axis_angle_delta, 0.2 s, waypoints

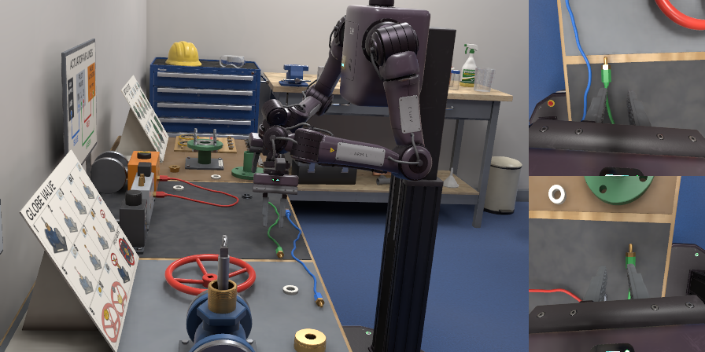R 355 -164 75, 14 -28 -95, -99 -14 -10, 29. L 369 335 75, 4 30 -95, 99 -13 1, 29. Base. Camera 578 1831 627, -11 -95 -28, -99 10 5

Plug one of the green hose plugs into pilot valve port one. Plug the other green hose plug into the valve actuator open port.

right position: -1.8 -0.3 -0.4; rotation: 0.11 -0.03 -0.99 5.5
left position: -1.7 1.9 -0.3; rotation: 0.03 0.05 1.00 5.5
base: 0.0 0.0 0.0
